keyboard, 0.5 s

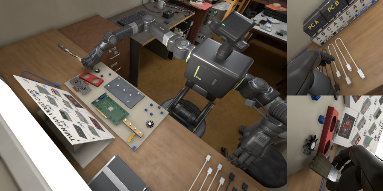R -322 654 719, -87 49 -3, 7 6 -100, 32, tips 15 23 124, 22 71 125, 5 70 125, -12 65 122, -28 68 109. L 436 573 161, 0 100 0, 66 0 75, 96, tips 15 12 123, 21 -106 124, 4 -106 125, -13 -107 122, -28 -104 102. Base. Camera 1531, 7 81 58, 100 -9 0

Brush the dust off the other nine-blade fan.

R> d15 r11 w5 e18 l2 x15
